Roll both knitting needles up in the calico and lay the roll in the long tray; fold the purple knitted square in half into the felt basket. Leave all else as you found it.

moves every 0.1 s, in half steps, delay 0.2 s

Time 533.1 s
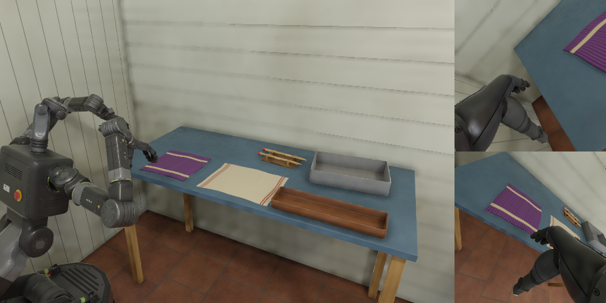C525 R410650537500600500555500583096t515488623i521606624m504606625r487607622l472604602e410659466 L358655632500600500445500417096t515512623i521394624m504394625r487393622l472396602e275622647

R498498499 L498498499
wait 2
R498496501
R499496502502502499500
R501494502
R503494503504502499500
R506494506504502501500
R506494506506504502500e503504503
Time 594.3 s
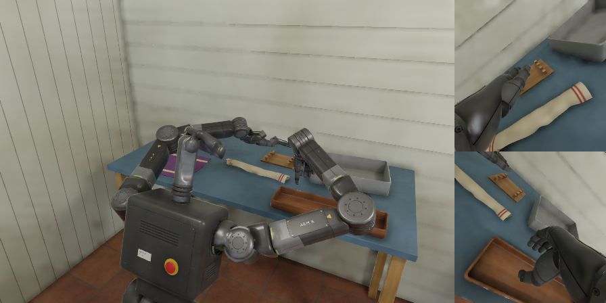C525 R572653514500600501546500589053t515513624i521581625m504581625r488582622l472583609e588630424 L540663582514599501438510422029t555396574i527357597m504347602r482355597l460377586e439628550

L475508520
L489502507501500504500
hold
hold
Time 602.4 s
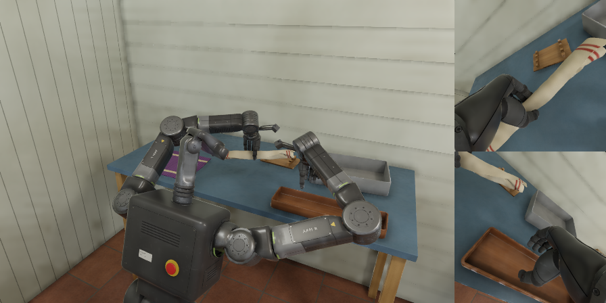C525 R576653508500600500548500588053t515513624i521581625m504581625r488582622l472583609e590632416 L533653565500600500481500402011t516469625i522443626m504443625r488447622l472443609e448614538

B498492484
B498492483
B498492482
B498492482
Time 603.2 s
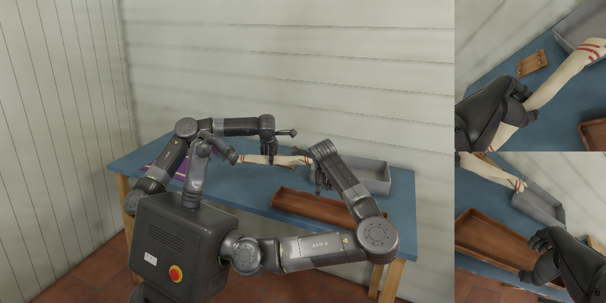C525 R587653491500600500556500583053t515513624i521581625m504581625r488582622l472583609e592632398 L550653552500600500471500404011t516469625i522443626m504443625r488447622l472443609e463614533

B499495491
B499496493
B500498496
hold
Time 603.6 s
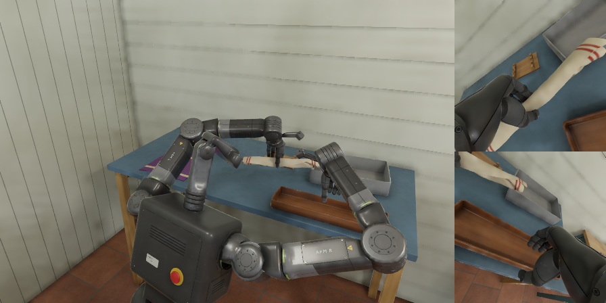C525 R591653484500600500559500581053t515513624i521581625m504581625r488582622l472583609e593632392 L556653547500600500468500405011t516469625i522443626m504443625r488447622l472443609e468614531

B500500498
B499498496
B499497493
B499495490
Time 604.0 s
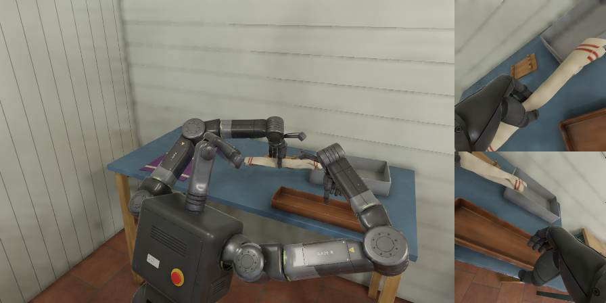C525 R592654483500600500560500580053t515513624i521581625m504581625r488582622l472583609e593632390 L557653546500600500467500405011t516469625i522443626m504443625r488447622l472443609e470614531

B499494488
B498493486
B498493484
B498492483
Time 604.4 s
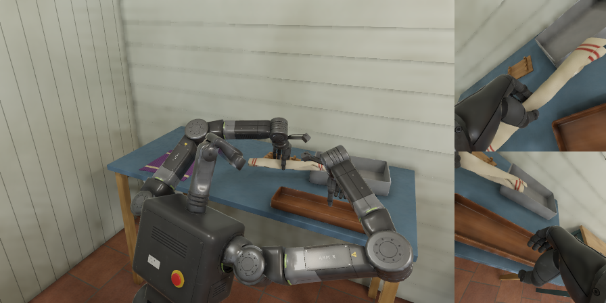C525 R594653478500600500562500578053t515513624i521581625m504581625r488582622l472583609e593632385 L562653541500600500465500406011t516469625i522443626m504443625r488447622l472443609e474614529

B498492483
B498492483
B498492483
B498492483
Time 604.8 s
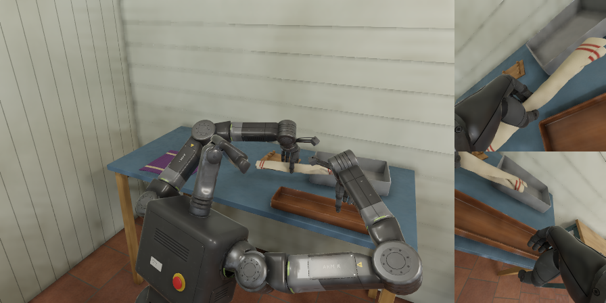C525 R599653469500600500566500575053t515513624i521581625m504581625r488582622l472583609e593632376 L569653534500600500461500408011t516469625i522443626m504443625r488447622l472443609e481614525

B498493485
B498494486
B498495489
B499495491
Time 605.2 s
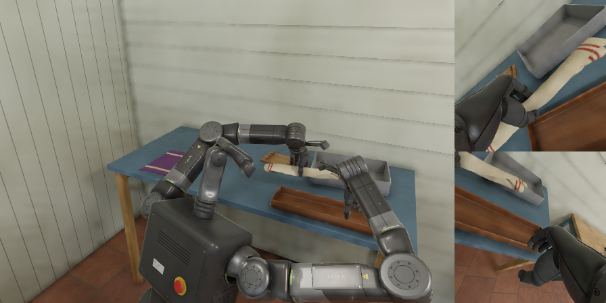C525 R603654459500600500569500572053t515513624i521581625m504581625r488582622l472583609e593632367 L577653526500600500456500410011t516469625i522443626m504443625r488447622l472443609e488614521

B499497494
L498498499 B500498496
hold
B500499497
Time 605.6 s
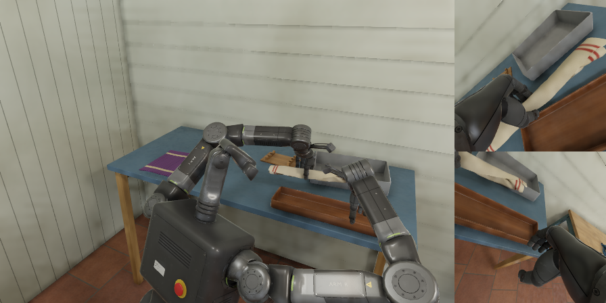C525 R605653454500600500571500570053t515513624i521581625m504581625r488582622l472583609e593632362 L580653521500600500454500411011t516469625i522443626m504443625r488447622l472443609e491614519

B499498494
B499496491
B499494488
B498493486
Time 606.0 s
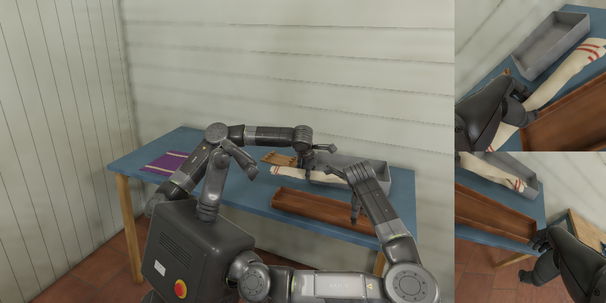C525 R606653452500600500572500570053t515513624i521581625m504581625r488582622l472583609e592632360 L582654519500600500453500412011t516469625i522443626m504443625r488447622l472443609e493614518

B498492484
B498492483
B498492483
B498493484
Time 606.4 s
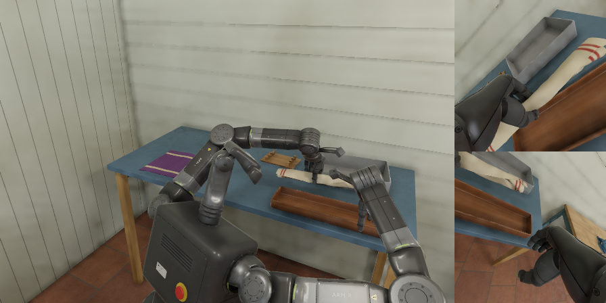C525 R609654444500600500575500567053t515513624i521581625m504581625r488582622l472583609e592632353 L587653512500600500449500414011t516469625i522443626m504443625r488447622l472443609e498614515

B498493486
B498494488
B499495491
B499497494
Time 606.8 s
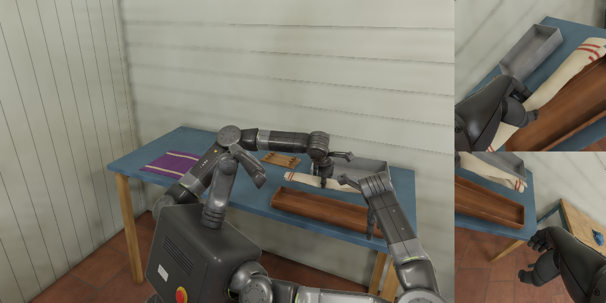C525 R612653434500600500578500563053t515513624i521581625m504581625r488582622l472583609e590632344 L593653503500600500445500416011t516469625i522443626m504443625r488447622l472443609e505614510

B500499497
hold
hold
hold
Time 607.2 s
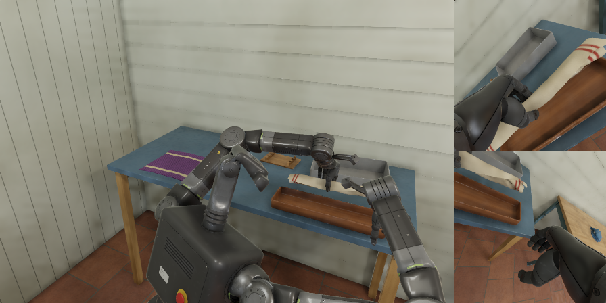C525 R613654430500600500579500562053t515513624i521581625m504581625r488582622l472583609e590632340 L596653499500600500444500417011t516469625i522443626m504443625r488447622l472443609e507614508

hold
L496522499500504500500
L494548498500508500500
L494568500500508500500
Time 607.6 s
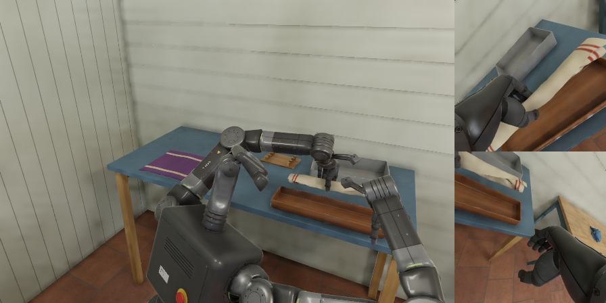C525 R613653430500600500579500562053t515513624i521581625m504581625r488582622l472583609e590632340 L596653500500600500444500417011t516469625i522443626m504443625r488447622l472443609e507614508

L496568499500508500500
L495566496498508499500e502524520
L497556497498506499500e504522514
L496546499e506518508
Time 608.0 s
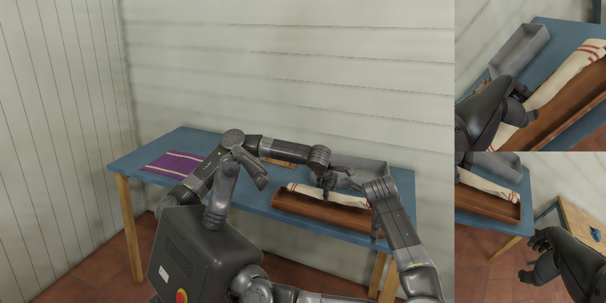C525 R613654430500600500579500562053t515513624i521581625m504581625r488582622l472583609e590632340 L595666499500600500439500421011t516469625i522443626m504443625r488447622l472443609e507619513

L498538501t499497499m500499500
L498522501t499500500i500498500m500495501r500495500l499495501
L496512499t499507500i500490500m500488501r500485501l498487501
L496504499t500511500i499484499m500486500r500482500l500484500
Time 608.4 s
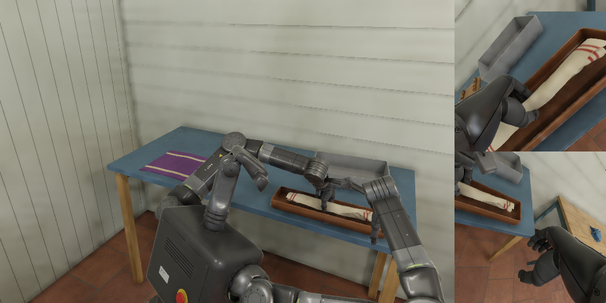C525 R613654430500600500579500562053t515513624i521581625m504581625r488582622l472583609e590632341 L595677499500600500437500422011t516469625i522443626m504443625r488447622l472443609e508622515

Lm500488499r500489499
L498498501m500494500r500492499l501492499
R498498501 Li500497500
Lm500499500
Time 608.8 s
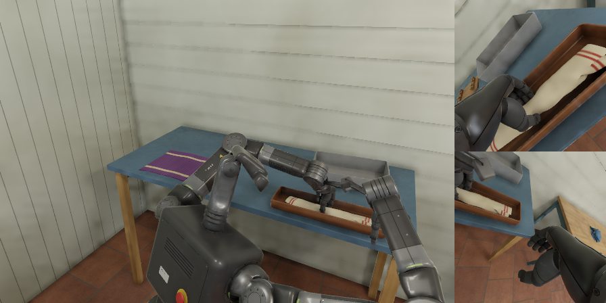C525 R613653430500600500579500562053t515513624i521581625m504581625r488582622l472583609e590632340 L595679499500600500437500422035t515479625i521428625m504428625r488430622l472428610e508623516

hold
hold
hold
hold
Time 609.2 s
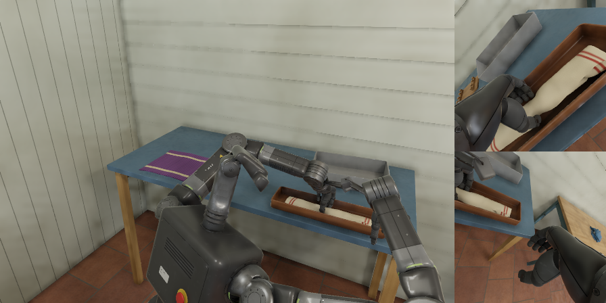C525 R613654430500600500579500562053t515513624i521581625m504581625r488582622l472583609e590632341 L595679499500600500437500422040t515480625i521426625m504426625r488425621l472423609e508623516

hold
hold
hold
hold
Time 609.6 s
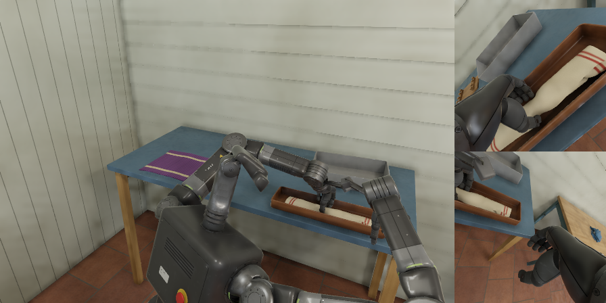C525 R613654430500600500579500562053t515513624i521581625m504581625r488582622l472583609e590632341 L595679499500600500437500422040t515480625i521426625m504425625r488425621l472423609e508623516

hold
hold
hold
hold
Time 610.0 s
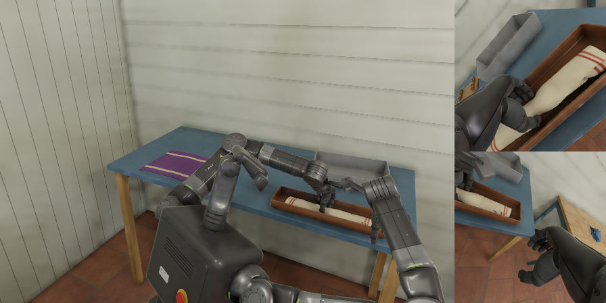C525 R613654430500600500579500562053t515513624i521581625m504581625r488582622l472583609e590632341 L595679499500600500437500422040t515480625i521426625m504425625r488425621l472423609e508623516

hold
hold
hold
hold
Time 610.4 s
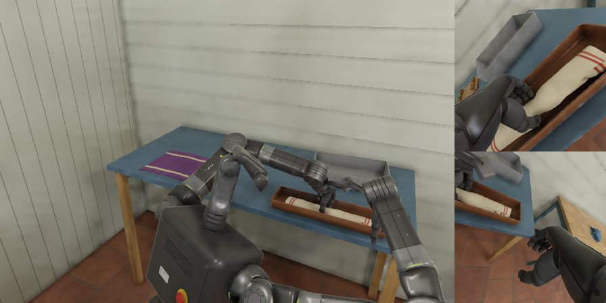C525 R613654430500600500579500562053t515513624i521581625m504581625r488582622l472583609e590632341 L595679499500600500437500422040t515480625i521426625m504425625r488425621l472423609e508623516

hold
hold
hold
hold
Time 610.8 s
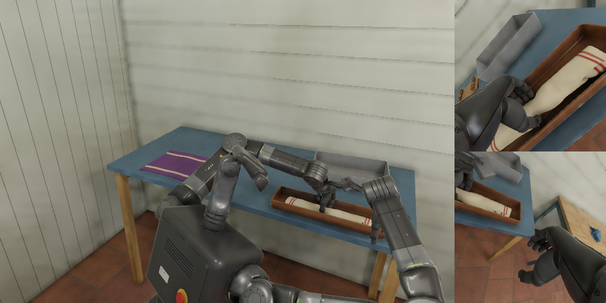C525 R613654430500600500579500562053t515513624i521581625m504581625r488582622l472583609e590632341 L595679499500600500437500422040t515480625i521426625m504425625r488425621l472423609e508623516

hold
hold
hold
hold
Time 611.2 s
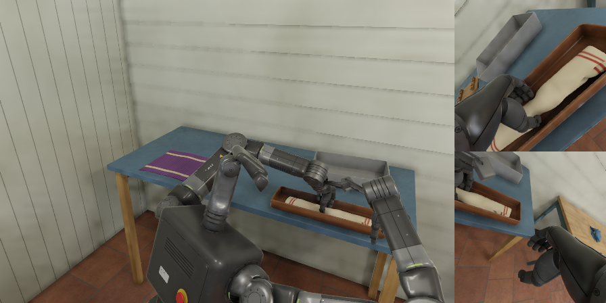C525 R613654430500600500579500562053t515513624i521581625m504581625r488582622l472583609e590632341 L595679499500600500437500422040t515480625i521426625m504425625r488425621l472423609e508623516

hold
hold
hold
hold
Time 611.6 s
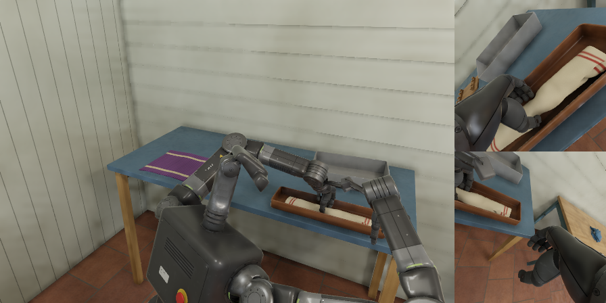C525 R613654430500600500579500562053t515513624i521581625m504581625r488582622l472583609e590632341 L595679499500600500437500422040t515480625i521426625m504425625r488425621l472423609e508623516

hold
hold
hold
hold
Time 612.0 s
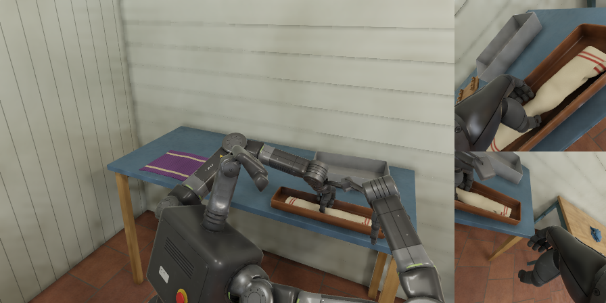C525 R613654430500600500579500562053t515513624i521581625m504581625r488582622l472583609e590632341 L595679499500600500437500422040t515480625i521426625m504425625r488425621l472423609e508623516

hold
hold
hold
hold
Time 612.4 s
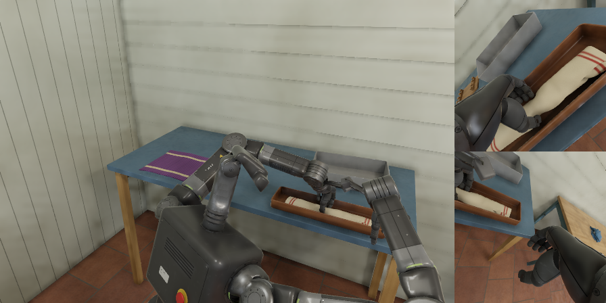C525 R613654430500600500579500562053t515513624i521581625m504581625r488582622l472583609e590632341 L595679499500600500437500422040t515480625i521426625m504425625r488425621l472423609e508623516

hold
hold
hold
hold
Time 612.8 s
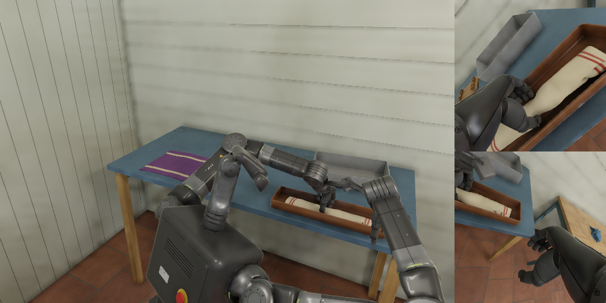C525 R613654430500600500579500562053t515513624i521581625m504581625r488582622l472583609e590632341 L595679499500600500437500422040t515480625i521426625m504425625r488425621l472423609e508623516

hold
hold
hold
hold
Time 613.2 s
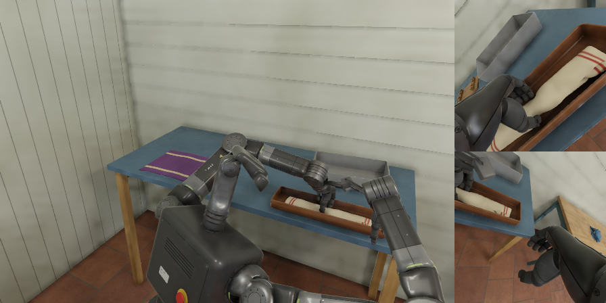C525 R613654430500600500579500562053t515513624i521581625m504581625r488582622l472583609e590632341 L595679499500600500437500422040t515480625i521426625m504425625r488425621l472423609e508623516

L498476499
L496450499
L492430498500504500500
L483424495502508501500t500503500i500498500m500498500r500497500l500498500e483470493
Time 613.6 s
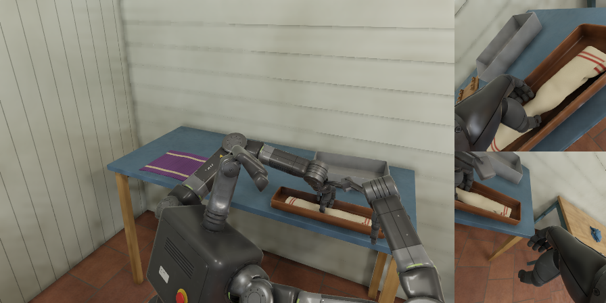C525 R613654430500600500579500562053t515513624i521581625m504581625r488582622l472583609e590632341 L595677499500600500437500422040t515480625i521426625m504425625r488425621l472423609e508623516

L467422490500516500500t500507500i500494500m500494500r500493500l500493500e468464503
L449424482500524500500i500494500m500494500l501495500
L428452476500528500500l500496500
L415480470500530500500
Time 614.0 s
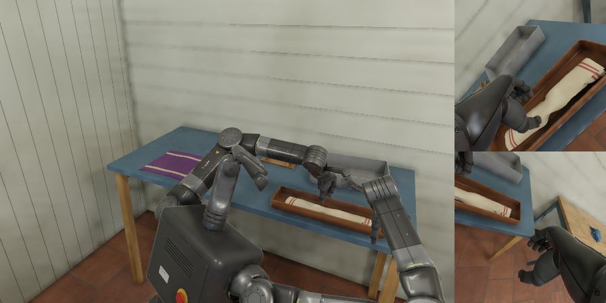C525 R613653430500600500579500562053t515513624i521581625m504581625r488582622l472583609e590632340 L592663498500600500433500426045t515483625i521423625m504423625r488422621l472420609e503616515

L425502473500526500500
L443510480500518500500
L467510490499510502500e482500511
hold
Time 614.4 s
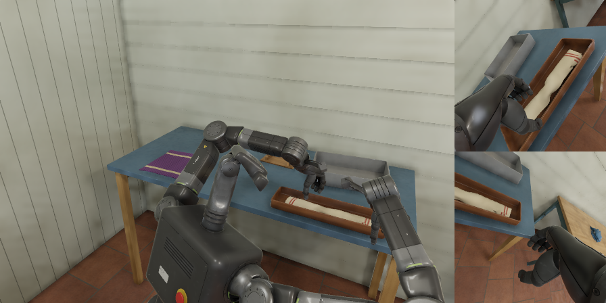C525 R612653430500600500579500562053t515513624i521581625m504581625r488582622l472583609e590632341 L577657492501600501419501441053t515487625i521419625m504419625r488419621l472416609e491613523

hold
hold
hold
B500504502
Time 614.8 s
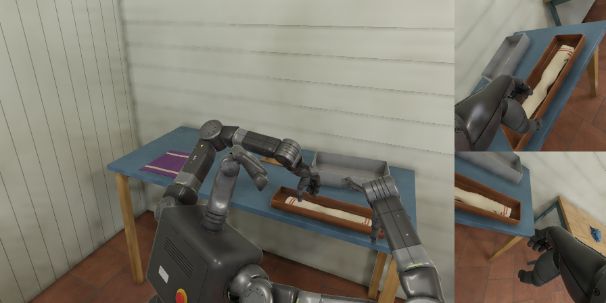C525 R613654430500600500579500562053t515513624i521581625m504581625r488582622l472583609e590632340 L573658491500600500417500445053t515487625i521419625m504419625r488419621l472416609e488613524

B500511505
B499519509
B499527513
B499535517
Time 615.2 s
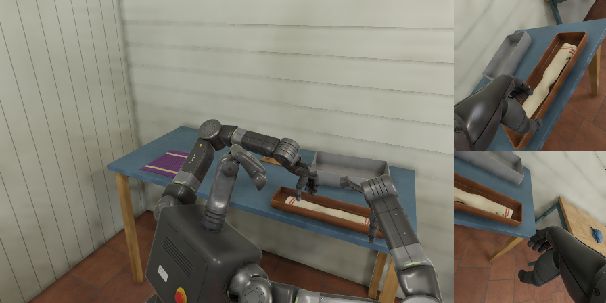C525 R611654433499600500578500562053t515513624i521581625m504581625r488582622l472583609e589632343 L571658493499600501417500444053t515487625i521419625m504419625r488419621l472416609e487613526

L496498501 B498542519
B498548522
B497554526
B497560529
